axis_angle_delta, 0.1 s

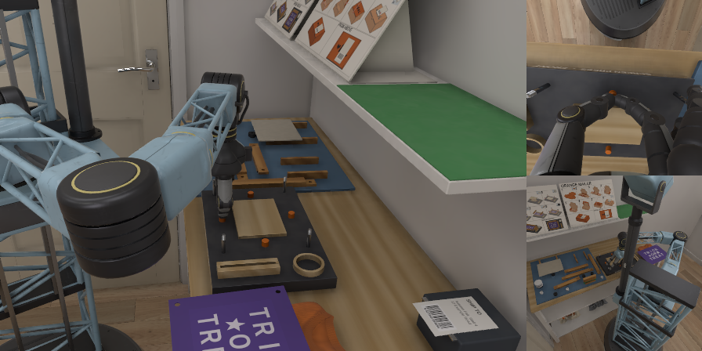R 249 410 65, 0 0 -100, -90 43 1, 0, tips 0 -9 175, 30 120 161, 0 8 177, -30 121 160. Base. Camera 1039 -95 621, -70 55 -45, 60 80 4

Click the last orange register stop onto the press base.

position: 0.0 -0.1 -1.2; rotation: -0.79 -0.60 -0.12 0.2; gripper: 0.0; thumb: 0.0 1.7 -0.8; index: 0.0 -0.8 0.6; middle: 0.0 -2.7 -1.4; ring: 0.0 -0.8 0.6
base: 0.0 0.0 0.0
